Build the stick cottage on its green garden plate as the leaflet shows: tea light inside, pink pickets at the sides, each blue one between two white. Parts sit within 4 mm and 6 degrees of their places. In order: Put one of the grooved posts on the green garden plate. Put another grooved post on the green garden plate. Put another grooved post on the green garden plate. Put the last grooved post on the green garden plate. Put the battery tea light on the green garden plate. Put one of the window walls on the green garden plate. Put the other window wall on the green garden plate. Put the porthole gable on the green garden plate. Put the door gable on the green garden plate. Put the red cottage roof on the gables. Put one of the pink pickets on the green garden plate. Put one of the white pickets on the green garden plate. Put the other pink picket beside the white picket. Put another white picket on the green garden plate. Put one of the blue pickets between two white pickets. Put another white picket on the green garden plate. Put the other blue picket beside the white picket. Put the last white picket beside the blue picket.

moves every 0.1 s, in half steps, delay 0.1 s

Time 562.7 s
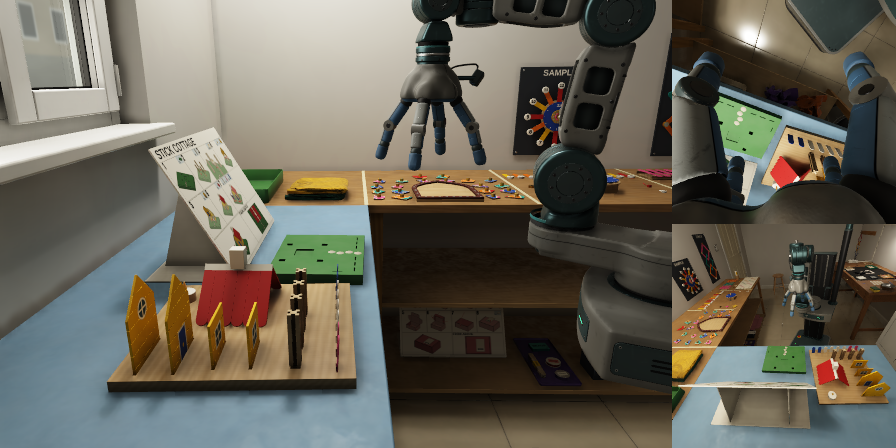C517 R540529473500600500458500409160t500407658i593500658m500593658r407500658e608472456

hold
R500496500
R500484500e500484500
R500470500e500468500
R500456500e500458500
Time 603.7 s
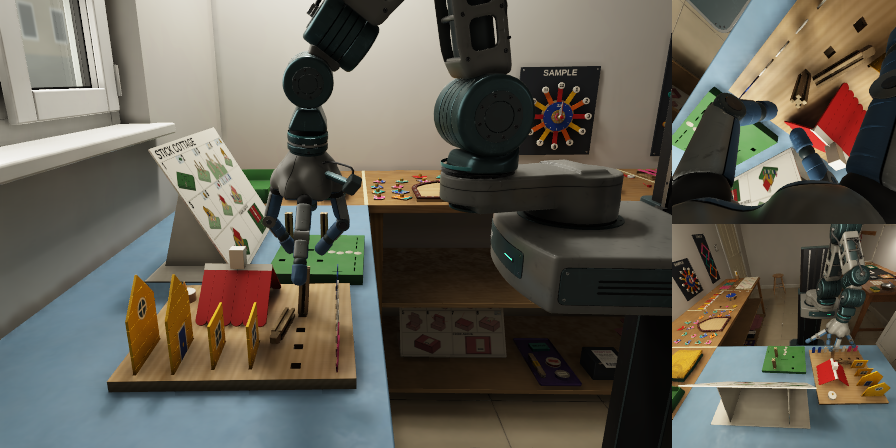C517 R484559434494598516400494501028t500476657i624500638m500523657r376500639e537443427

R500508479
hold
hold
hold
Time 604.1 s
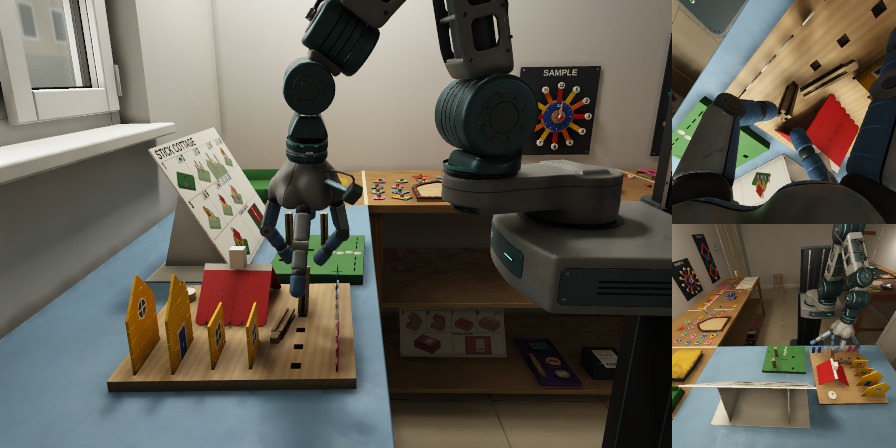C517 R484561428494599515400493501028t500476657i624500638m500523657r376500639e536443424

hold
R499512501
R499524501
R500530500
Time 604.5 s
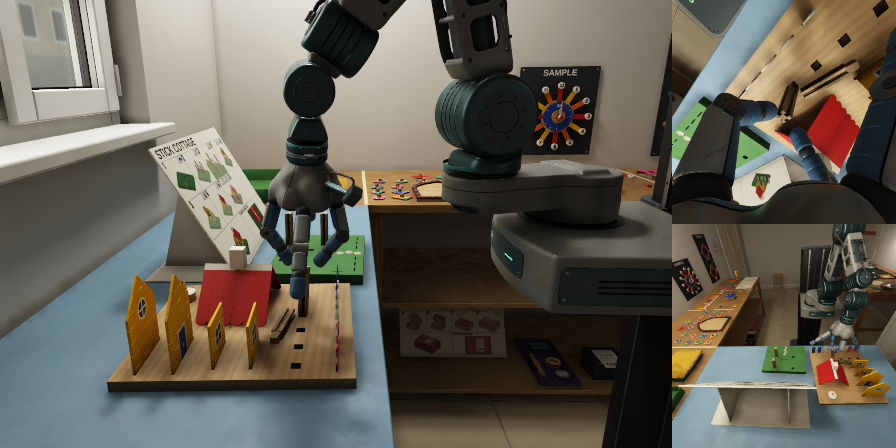C517 R484563428494599515400493501028t500476657i624500638m500523657r376500639e535443424

R500528500
R500516500
hold
hold
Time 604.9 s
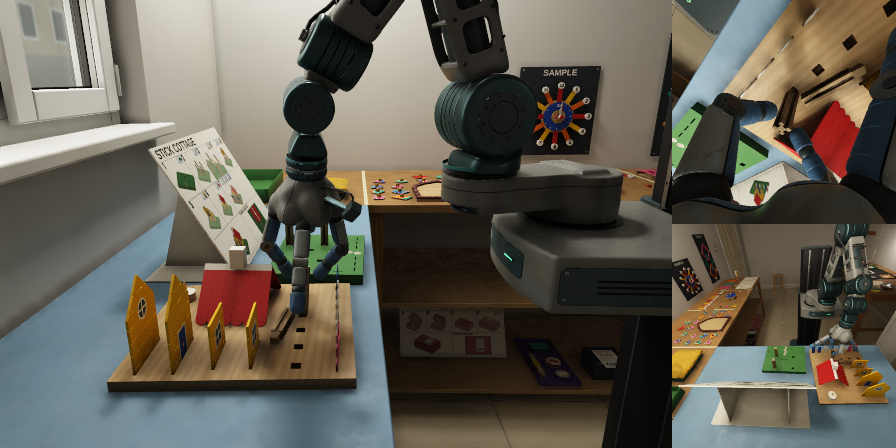C517 R484567428494599515400494501028t500476657i624500638m500523657r376500639e530445423

Rt500504500m500496500
hold
Rt500505500m500495500
Rt500505500m500495500
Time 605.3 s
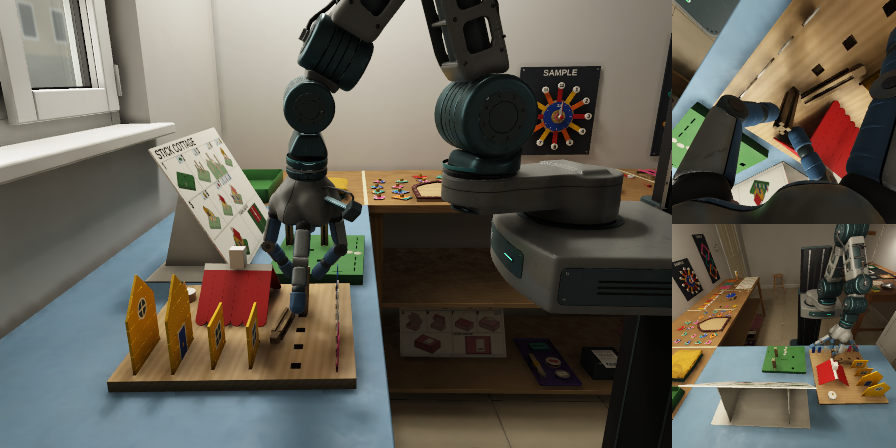C517 R484567428494599515400493501023t500479657i624500638m500521657r376500639e530445423

Rt500505500m500495500
Rt500505500m500495500
Rt500505500m500495500
Rt500504498i499500501m500494497
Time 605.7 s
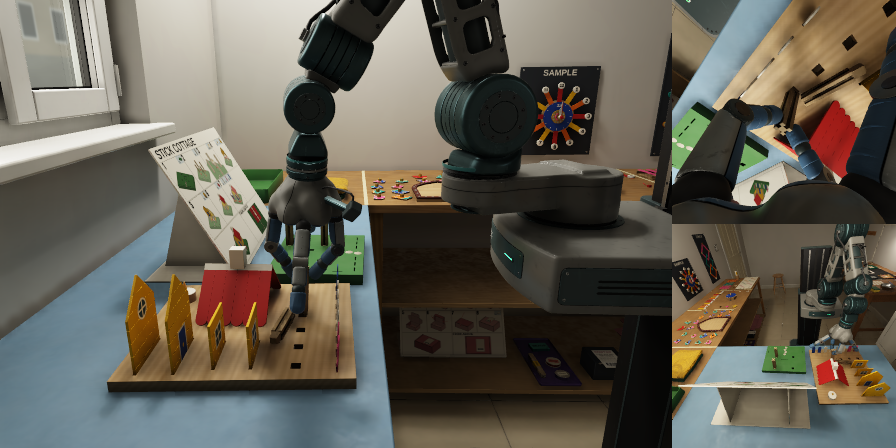C517 R484567428494599515400493501013t500485658i624500638m500517658r376500639e530445423

Rt500510494i496500504m500482490r503500502
R500502500499500499500t500516489i493500506m500472481r506500505
R501494499t500518489m500472481r507500506
R501480499t500518489i493500505m500472481r507500505
R501468508i493500505r507500505
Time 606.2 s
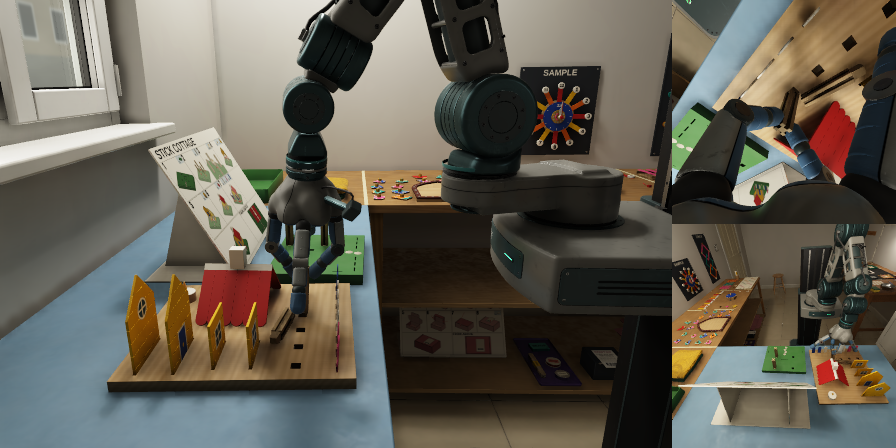C517 R484567428494599514400494501009t500486656i620500642m500514657r380500642e530445424

R500460527503502500500i493500505r507500505
R499466552504502498500i493500505r507500505
R497478575507502498500i493500505r507500505
R493490590507504498500i493500504r507500504
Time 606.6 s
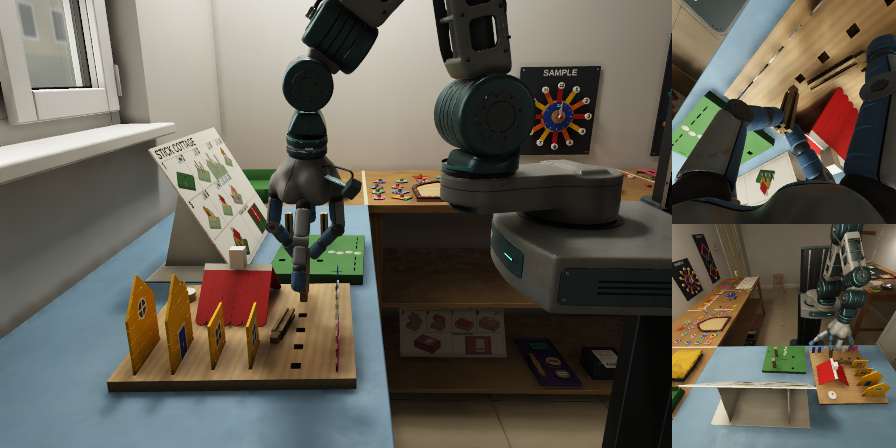C517 R484560432494599515400494501009t500486656i612500648m500514657r388500648e537443427

R487498596507504498500i493500504r507500504
R482500599508504497500i494500504r506500504
R475502598508502497500i493500503r507500503
R466502596507502498500
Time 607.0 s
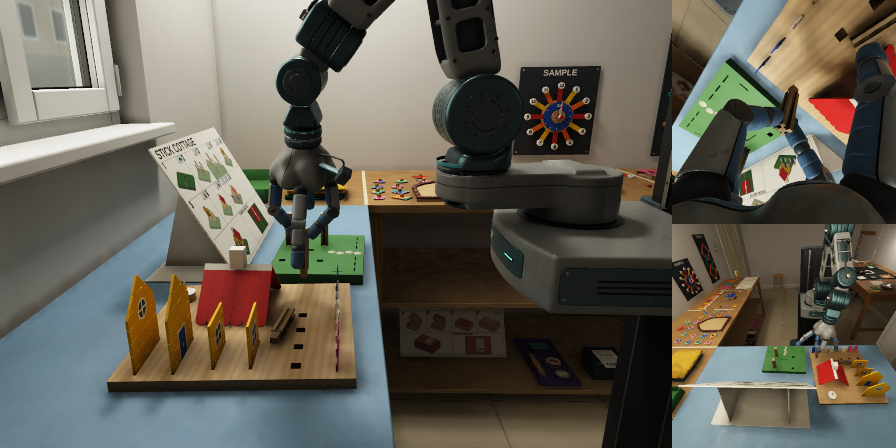C517 R482558454497598521400496504009t500486656i603500653m500514657r397500653e534443435

R459502592508504499500i499500500r501500500
R456506586510504498500i498500501r502500501
R454514576507502498500
R463518560506502500500
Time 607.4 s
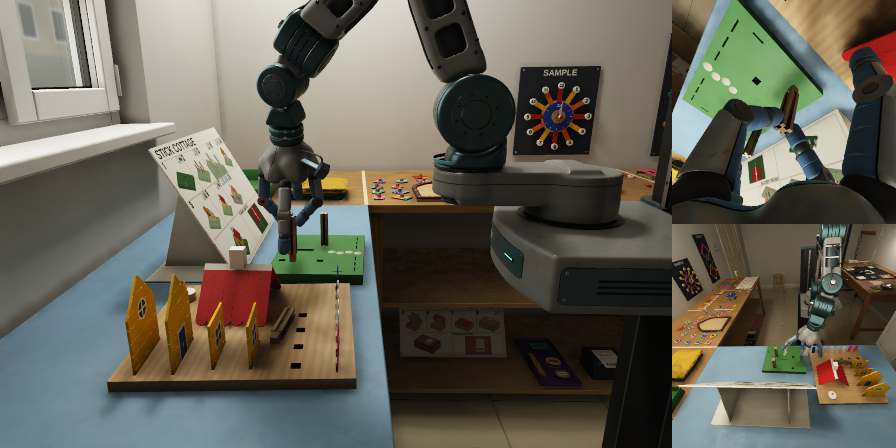C517 R475559472499597526400497505009t500486656i599500655m500514657r401500655e524447444

R474516538504502501500
R486508519
hold
hold
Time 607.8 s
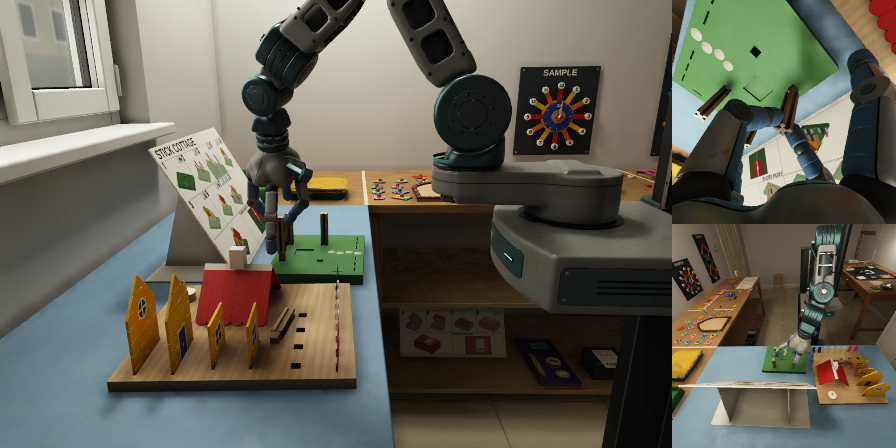C517 R468562484500596529400498507009t500486656i597500656m500514657r403500656e517451449

hold
hold
R500502500
R500502503500498500500
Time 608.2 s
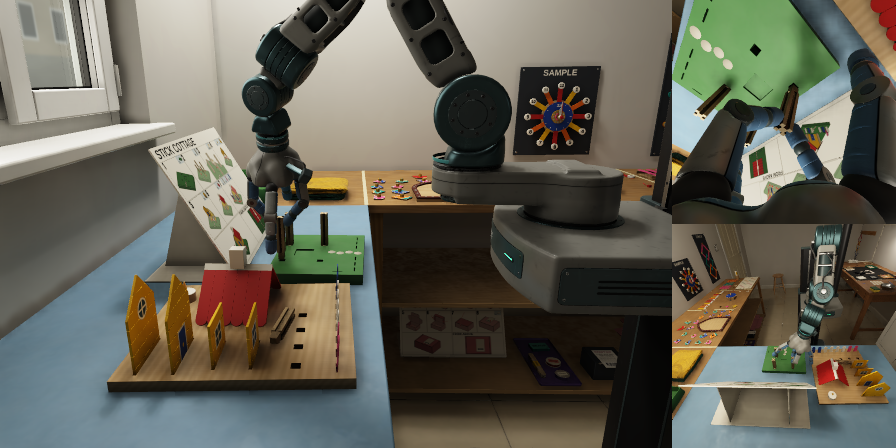C517 R468562484500596529400498507009t500486656i597500656m500514657r403500656e517450449

R500504503
R500508500
R500510500
R500510500
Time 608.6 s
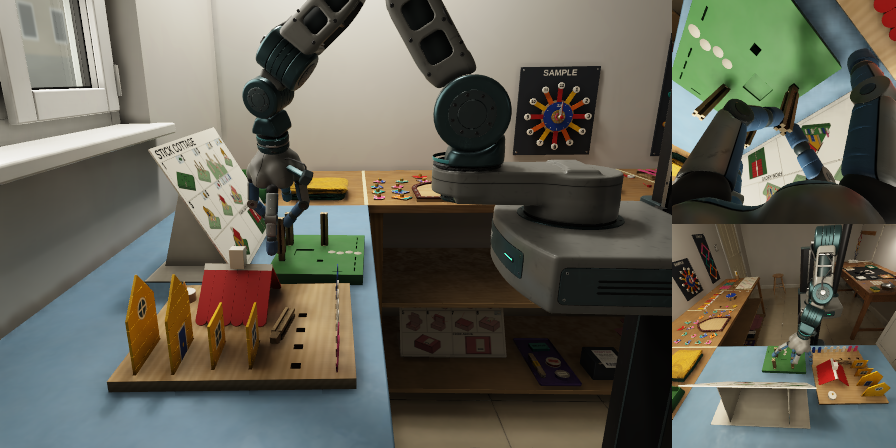C517 R468563484500596529400498506009t500486656i597500656m500514657r403500656e516451449

R500512500
R500512500
R500512500
R500510500
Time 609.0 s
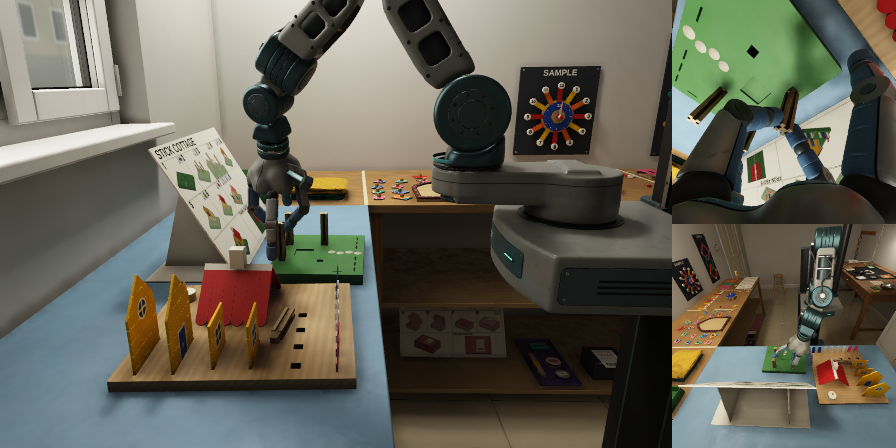C517 R468566484500596529400498506009t500486656i597500656m500514657r403500656e515452449

R500510500
R500508500
R500500500
hold
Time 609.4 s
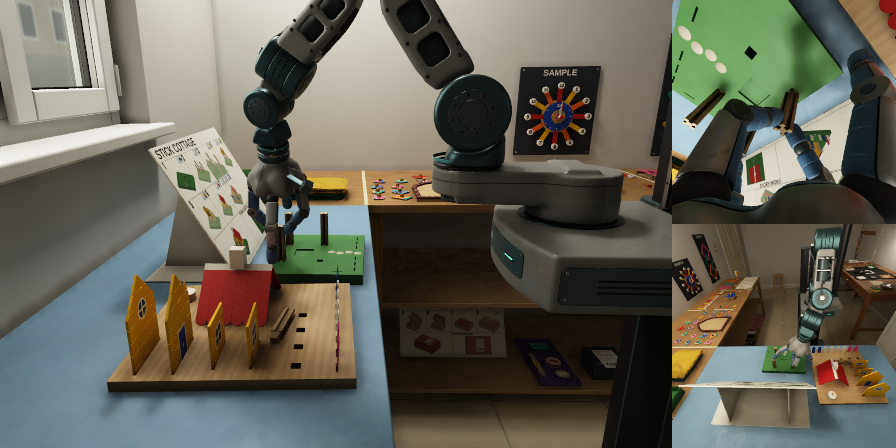C517 R468567484499596529400498506009t500486656i597500656m500514657r403500656e514452450

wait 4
Rt500514493m500477486
Rt500505497m500491495
Rt500499500m500501500
Rt500497500m500503500
